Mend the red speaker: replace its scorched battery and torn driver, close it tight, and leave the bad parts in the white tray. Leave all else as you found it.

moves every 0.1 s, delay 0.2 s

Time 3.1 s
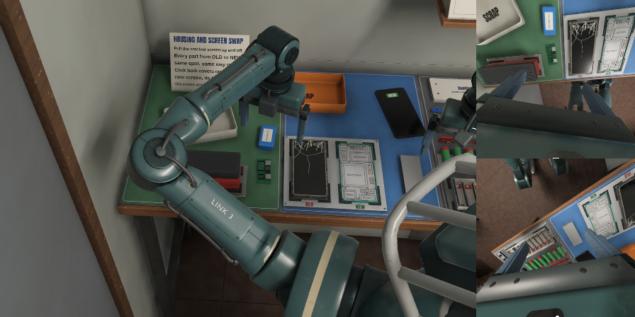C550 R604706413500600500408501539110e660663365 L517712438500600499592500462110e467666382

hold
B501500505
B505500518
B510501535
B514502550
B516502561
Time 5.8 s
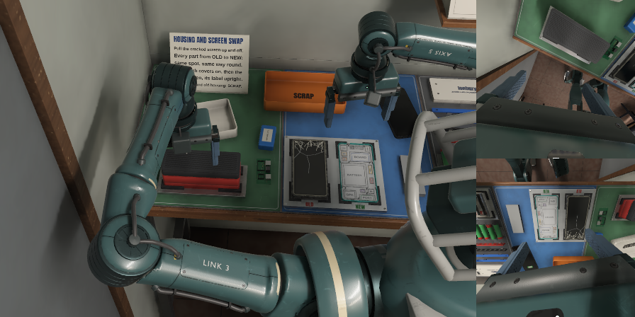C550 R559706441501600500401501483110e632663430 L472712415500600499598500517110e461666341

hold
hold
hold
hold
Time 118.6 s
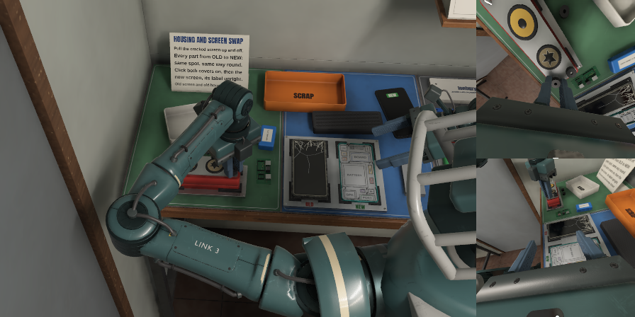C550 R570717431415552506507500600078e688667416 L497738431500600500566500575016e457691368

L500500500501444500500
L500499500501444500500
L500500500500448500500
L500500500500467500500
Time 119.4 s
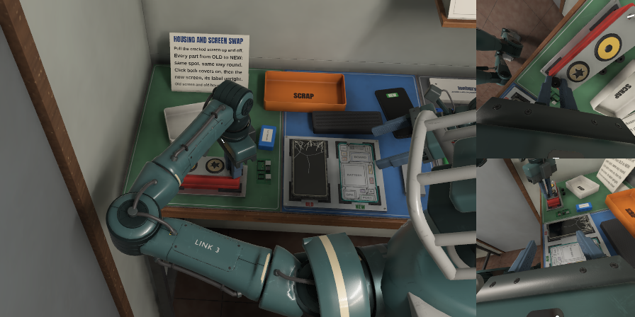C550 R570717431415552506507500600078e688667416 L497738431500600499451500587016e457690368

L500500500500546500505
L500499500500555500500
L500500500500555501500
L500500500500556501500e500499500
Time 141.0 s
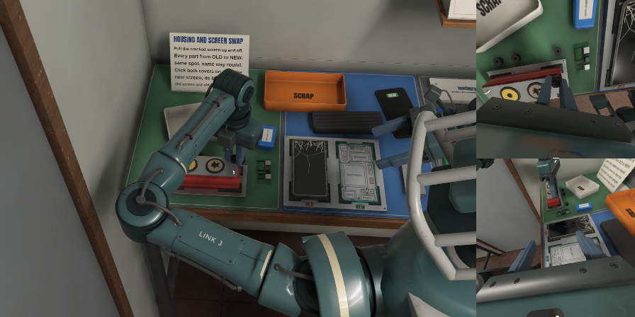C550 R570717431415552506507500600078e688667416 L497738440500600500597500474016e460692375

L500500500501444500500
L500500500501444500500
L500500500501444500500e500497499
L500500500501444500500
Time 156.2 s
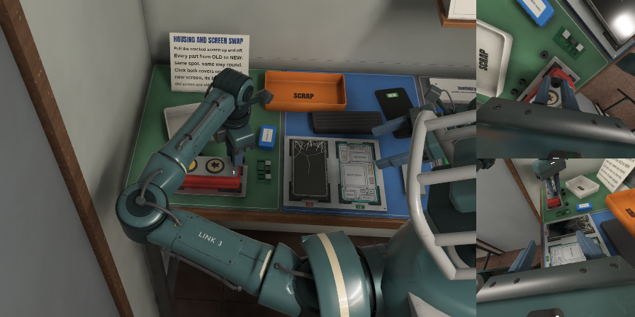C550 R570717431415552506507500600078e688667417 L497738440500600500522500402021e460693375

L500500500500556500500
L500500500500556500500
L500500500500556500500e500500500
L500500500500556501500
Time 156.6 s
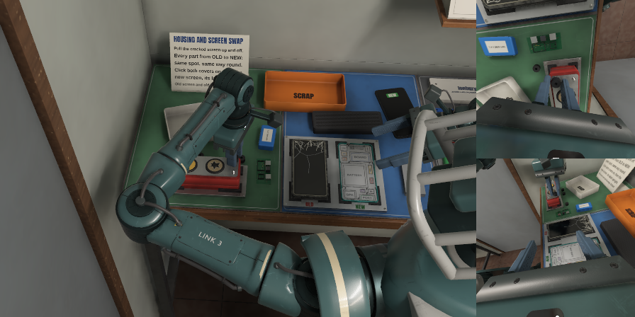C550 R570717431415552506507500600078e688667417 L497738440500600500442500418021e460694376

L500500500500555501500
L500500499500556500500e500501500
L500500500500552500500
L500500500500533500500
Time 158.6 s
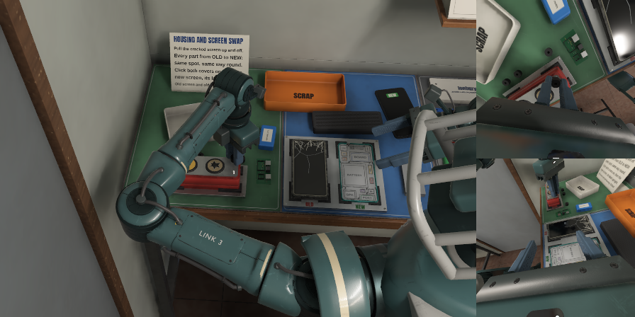C550 R570717431415552506507500600078e688667417 L497738440500600499578500437016e460692376

L500500500501444500500
L500500500501444500500
L500500500501444500500e500497499
L500500500501444500500
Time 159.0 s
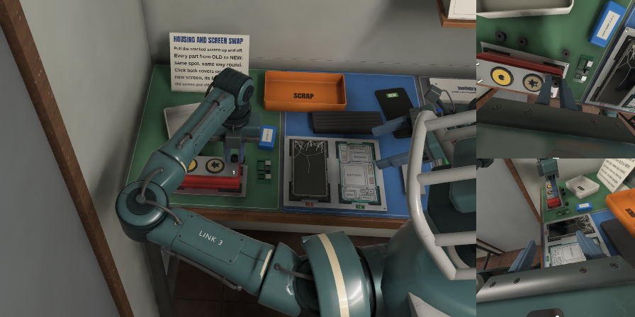C550 R570717431415552506507500600078e688667417 L497738440500600500599500516016e460692375

L500500500500444500500
L500500500500445499500
L500500500501444500500e500496499
L500500500500444500500
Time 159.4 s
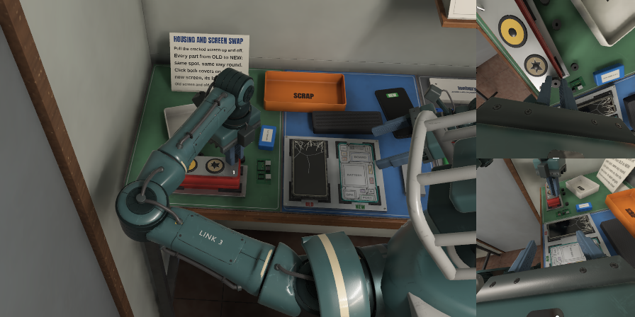C550 R570717431415552506507500600078e688667417 L497738440500600500555500584016e460691375

L500500500500445499500
L500500500500444499500
L500500500500448500500e500497499
L500498500500467500500
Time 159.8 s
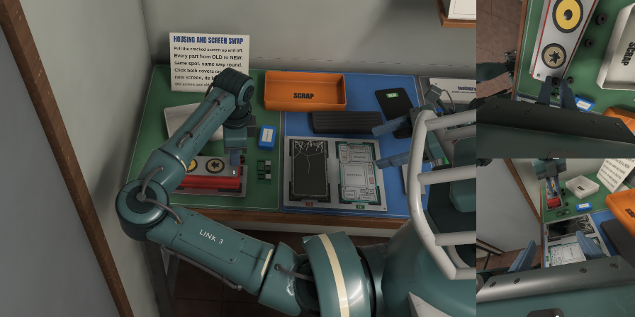C550 R570717431415552506507500600078e688667417 L497738440500600500474500597016e460690375

L500497500
hold
hold
hold
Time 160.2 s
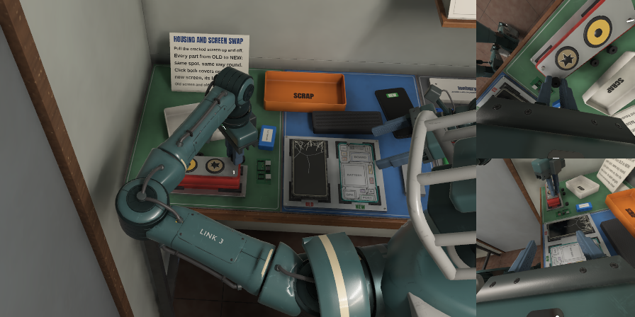C550 R570717431415552506507500600078e688667417 L497737440500600500448500585016e460689375

L500499500
L500498500
L500496501
L500494501
L499491502500503500500
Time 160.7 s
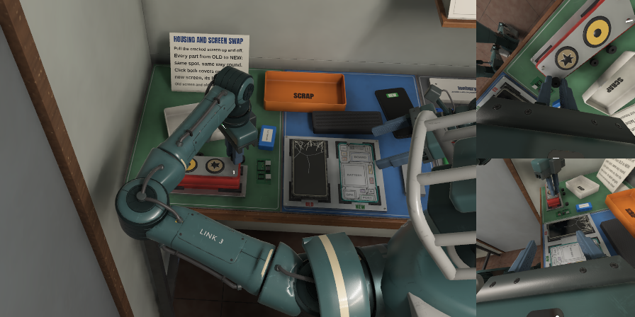C550 R570717431415552506507500600078e688667417 L497736440500600500448500585016e460689375

L498490503500508500500
L497493505500522500500
L497497506500537501500
L496501507500544501500e502499504
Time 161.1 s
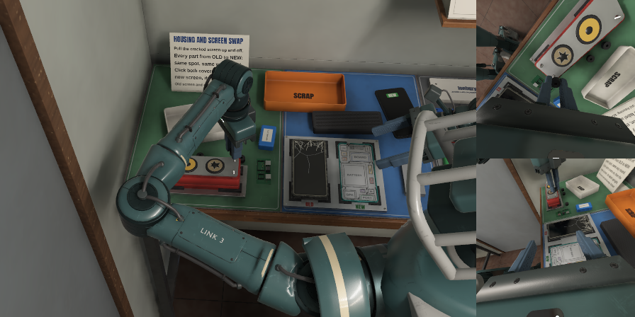C550 R570717431415552506507500600078e688667417 L496732441500600500463500593016e461688376

L495502508500546500500
L495502509500548500500
L495503509500548501500
L495503509500548501500
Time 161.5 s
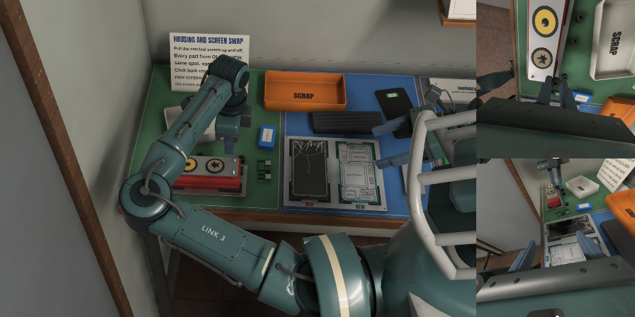C550 R570717431415552506507500600078e688667417 L494733445500600500530500595016e462689378

L495505509500548500500e502501504
L495506509500548500500e503500506
L495507509500548501500e503501506
L495517509500546501500
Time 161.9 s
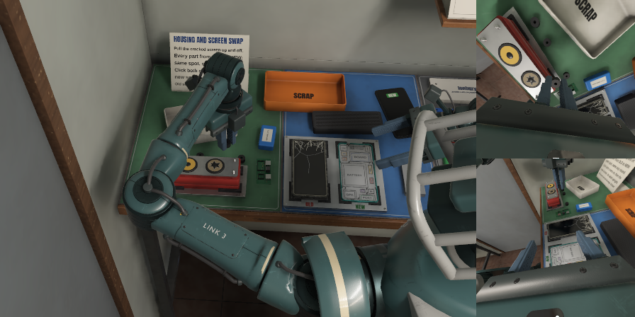C550 R570717431415552506507500600078e688667417 L492735449500600500585500552016e463690380

L495526509500542500500
L496527506500527500500
L498522502500513500500
L500516500
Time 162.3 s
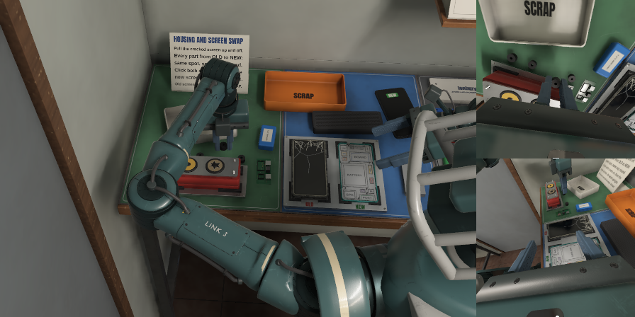C550 R570717431415552506507500600078e688667417 L490744452500600500600500498016e463694382

L500511500
L500506500
L500503500
hold
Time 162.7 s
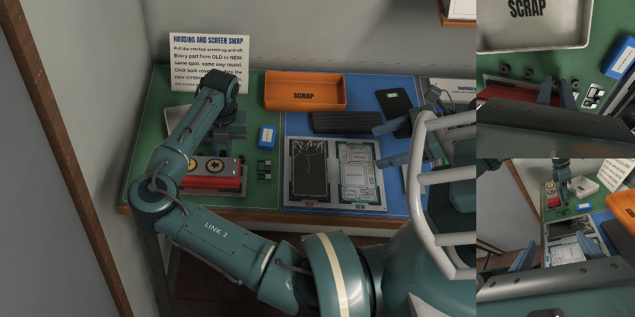C550 R570717431415552506507500600078e688667417 L490749452500600500600500494016e463696382

hold
L500500500
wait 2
L500503500
L500506499
L500507499
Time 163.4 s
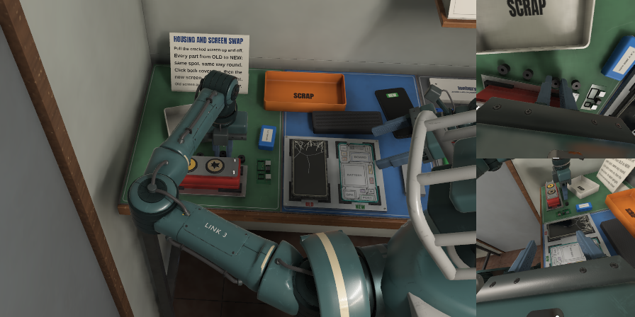C550 R570717431415552506507500600078e688667417 L490750452500600500600500494016e463696382

L500505499500500500510
L500503500500500500509
hold
hold
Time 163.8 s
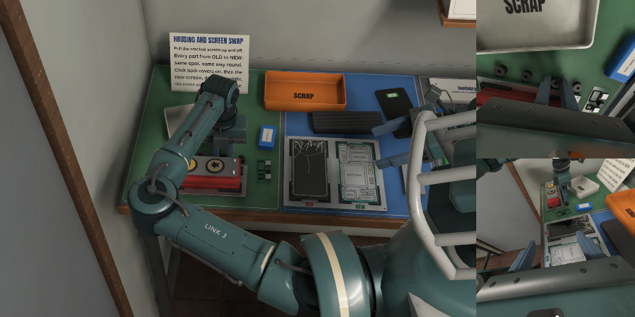C550 R570717431415552506507500600078e688667417 L490752452500600500600500494025e463697382

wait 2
L500498500
L500495500
L500490500
L500486500
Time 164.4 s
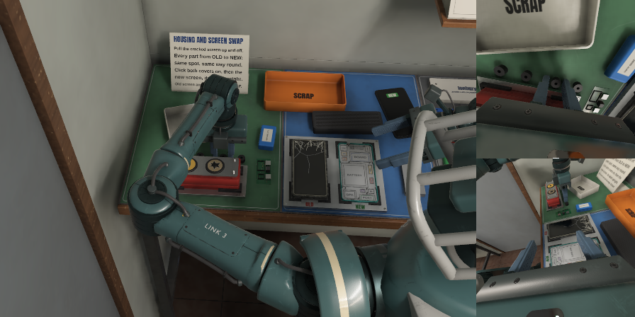C550 R570717431415552506507500600078e688667417 L490752452500600500600500494025e463697382

L500481500
L500478500
L500477500e501487499
L500477499500501500537e501487499
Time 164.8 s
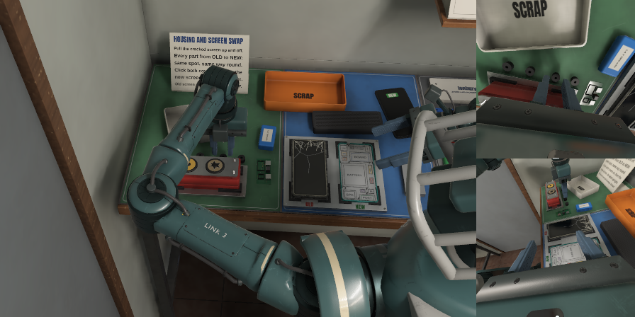C550 R570717431415552506507500600078e688667417 L490744452500600500600500494025e463694382

L498480496500508500500e499494497
L496485492500517500500e497497494
L494492489500529501500e495498490
L494495488500540501500
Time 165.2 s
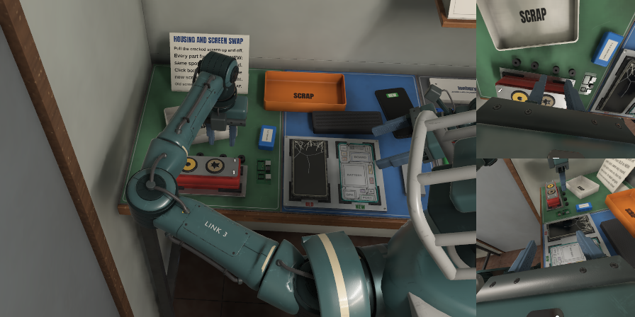C550 R570717431415552506507500600078e688667417 L489735450500600500598500482044e463691381

L493498486500545500500
L493501485499547500500
L493502485499546501500
L493502485500546500500e494502486
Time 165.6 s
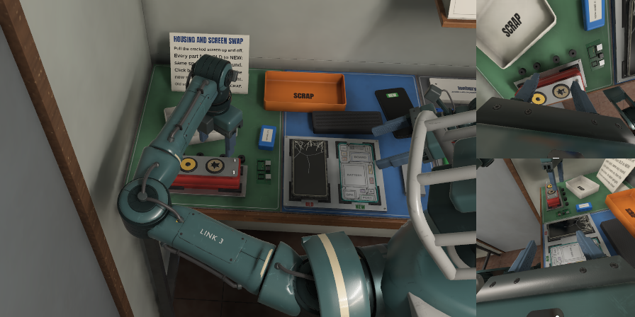C550 R570717431415552506507500600078e688667417 L486734444500600500568500426062e460692375

L493502485500543500500e494502485
L493503486500539500500e495503487
L495503490500528500500e496502489
L497502494500517500500e498500494
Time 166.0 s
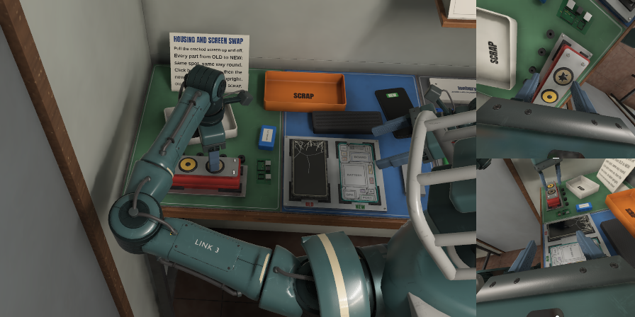C550 R570717431415552506507500600078e688667417 L483735438500600500510500401062e457693369

L499501497500508501500
hold
L500500500500500500500
hold
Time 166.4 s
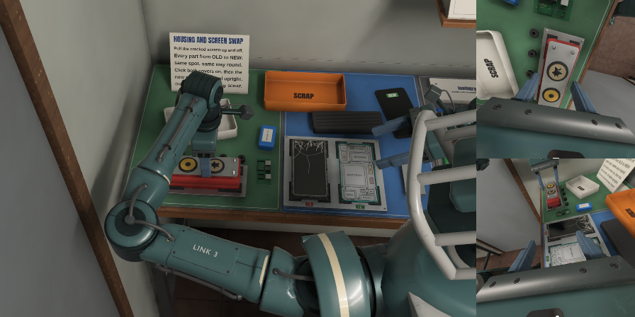C550 R570717431415552506507500600078e688667417 L483736436500600500494500400062e457693367

hold
L500503501
L500506501
L500507500
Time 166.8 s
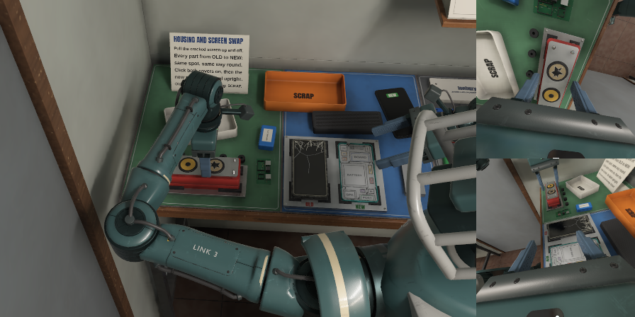C550 R570717431415552506507500600078e688667417 L483736436500600500494500400062e457693367

L499506500
L499505500
L500505500
hold
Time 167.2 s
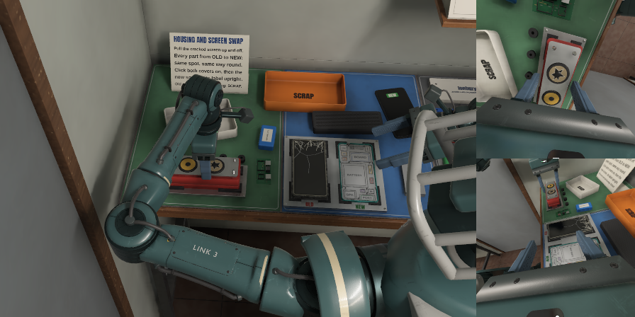C550 R570717431415552506507500600078e688667417 L482739437500600500494500400062e456694367

L500501500
L500500500500500500485
hold
hold
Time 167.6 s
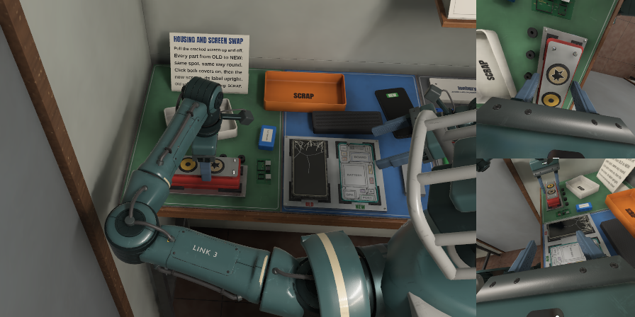C550 R570717431415552506507500600078e688667417 L482740437500600500494500400056e456694367

L500500500500500500491
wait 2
L500498500
L500495500
L500491500
L501488501
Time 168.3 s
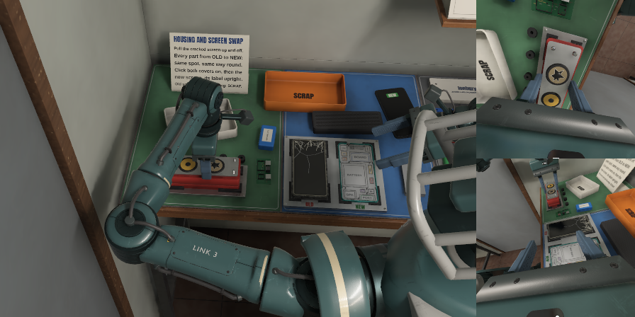C550 R570717431415552506507500600078e688667417 L482739436500600500494500400052e456694367

L508486504
L518487509
L531493515500499500500
L541499520
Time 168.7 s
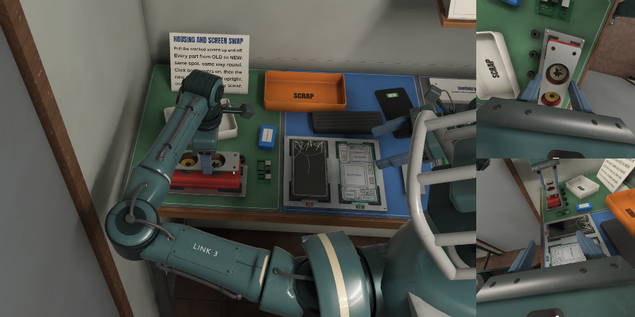C550 R570717431415552506507500600078e688667417 L485734438500600500494500400052e458692370

L545502522e517492533
L545503522
L546503523500499499500
L546503523
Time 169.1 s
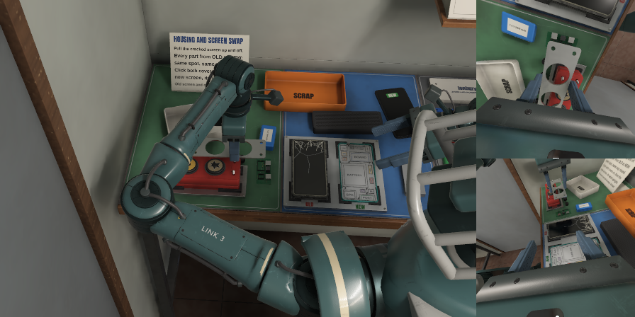C550 R570717431415552506507500600078e688667417 L502733446500600500495500400052e465690384

L545503522
L545503522
L546503523500499500500e534496531
L546503523e536497529
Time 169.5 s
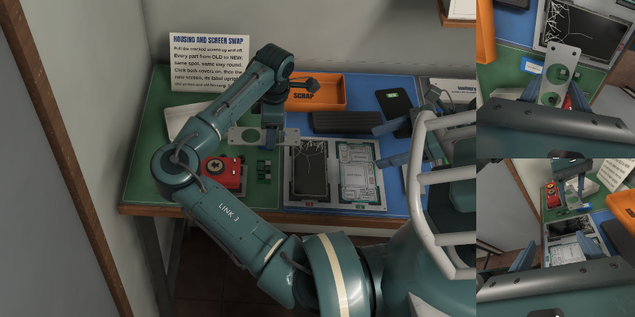C550 R570717431415552506507500600078e688667416 L522735456500600500496500400052e478690399

L545502522e538498527
L545503522e540499524
Re500500500 L545503522501499500500e543500522
L546503523e546501520
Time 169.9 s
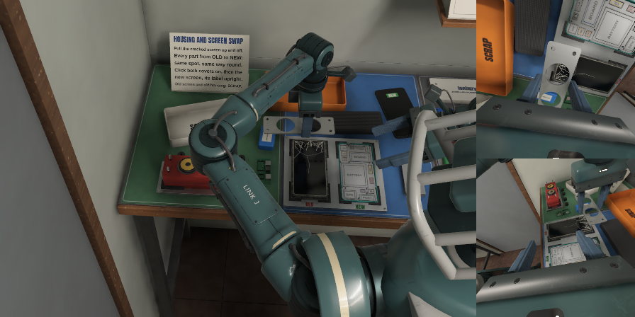C550 R570717431415552506507500600078e688667417 L542736465500600499497499400052e495688411

L545503523e549501517
L542505521e550501514
L534509516500499500500
L522513511
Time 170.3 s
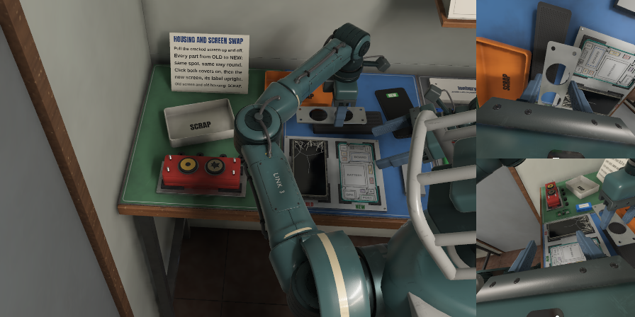C550 R570717431415552506507500600078e688667416 L562738475500600500498500400052e517689419

L510515506
L503514502
L500510500
L499506500
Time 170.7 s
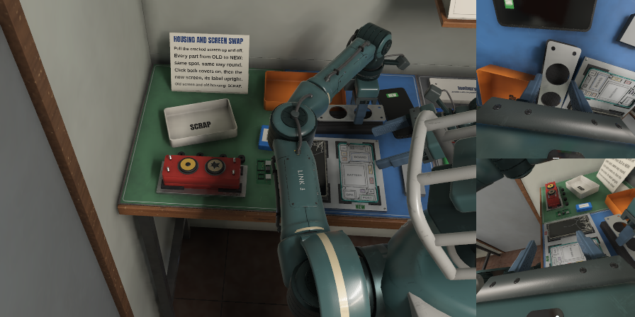C550 R570717431415552506507500600078e688667416 L571743479500600500499500400052e524692420

hold
hold
hold
L499502501
